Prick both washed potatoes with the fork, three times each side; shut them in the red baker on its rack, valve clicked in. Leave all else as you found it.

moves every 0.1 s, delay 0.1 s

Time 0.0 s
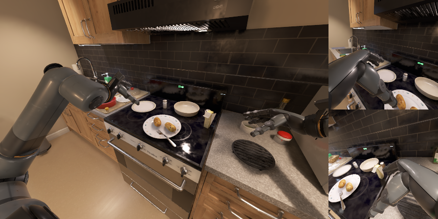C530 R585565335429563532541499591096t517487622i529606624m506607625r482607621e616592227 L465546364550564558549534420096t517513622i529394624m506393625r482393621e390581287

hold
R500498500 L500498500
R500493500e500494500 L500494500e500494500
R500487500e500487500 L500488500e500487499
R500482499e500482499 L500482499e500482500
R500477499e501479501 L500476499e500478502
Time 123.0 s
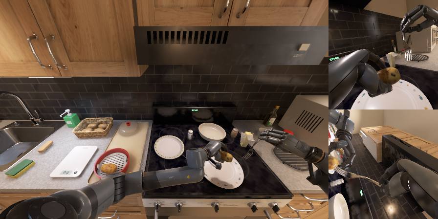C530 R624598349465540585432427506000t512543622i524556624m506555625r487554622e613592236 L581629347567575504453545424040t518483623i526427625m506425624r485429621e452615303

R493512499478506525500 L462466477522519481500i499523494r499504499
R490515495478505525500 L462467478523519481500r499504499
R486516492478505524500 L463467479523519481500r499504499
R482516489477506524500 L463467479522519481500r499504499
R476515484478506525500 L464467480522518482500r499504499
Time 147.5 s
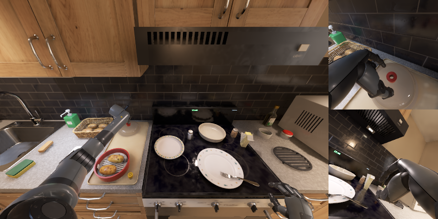C530 R615631306519557580530419551024t517527623i525566625m506567625r486567621e557626178 L422632433531590531579494439040t517493624i527416625m506457575r487460567e421594312

L504525515
L502521510t500502500
L501514503t500496500i500506499m500500499r500500499
L500507499t499500500i500500499m500499500r500501500
L499502499t500498500i500502500r500501500
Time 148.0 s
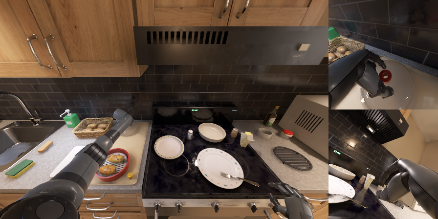C530 R615631306519557580530419551024t517527623i525566625m506567625r486567621e557626178 L423643438531590531579494439034t517490624i526422625m506456574r487460566e430592317

Li500497501m500500501r500500501
hold
Li500498500
hold
hold
L500501499
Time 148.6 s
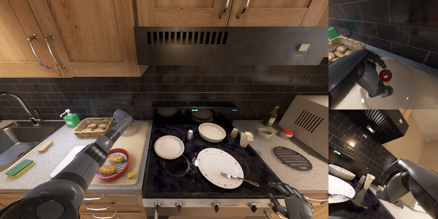C530 R615631306519557580530419551024t517527623i525566625m506567625r486567621e557626178 L423643439531590531579494439035t517489624i527419625m506456575r487460567e431593317

L500503500
L500505500
L500505500
L500506500
L500505500
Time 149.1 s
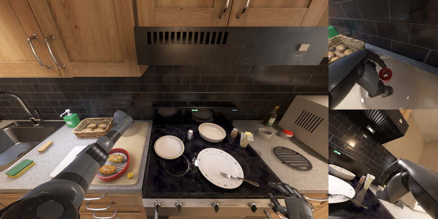C530 R615631306519557580530419551024t517527623i525566625m506567625r486567621e557626178 L423645438531590531579494439035t517489624i527419625m506456575r487460567e432593318

L500500500
hold
hold
hold
hold
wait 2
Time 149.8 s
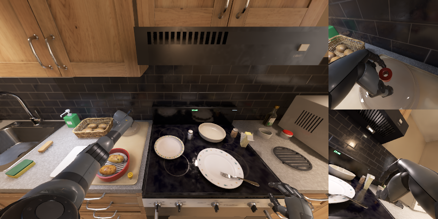C530 R615631306519557580530419551024t517527623i525566625m506567625r486567621e557626178 L423645439531590531579494439035t517489624i527419625m506456575r487460567e432593318

L501499500t499494500i499506500
L501498499t500489500i499512500
Lt500489500i499512500
L499499500t500489500i499506500
Lt500500499r500500499
Lt500495499i499508498m500500498r500500498
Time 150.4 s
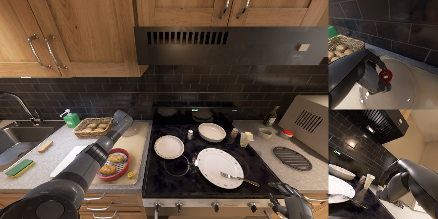C530 R615631306519557580530419551024t517527623i525566625m506567625r486567621e557626178 L423645438531590531579494439018t517477624i526430625m506456575r487460567e432593318

Lt501486496i498518494m500500497r500500497
Lt502476493i498525491r500500497
Lt503476493i498522492m500500497r500500497
Lt504475493i498524492m500500497r500500497
Li498524491m500500497r500500497
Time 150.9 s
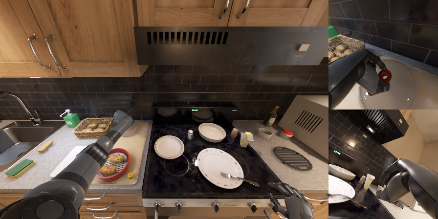C530 R615631306519557580530419551024t517527623i525566625m506567625r486567621e557626178 L423645438531590531579494439015t515476623i525433624m506456572r487460564e432593318

Lt505483496i499518494m500500497r500500497
L500499500t505490498i499511497m500500497r500500497
L500495500m500500497
L500489500m500500497r500499498
L500476499m500500497r500499498
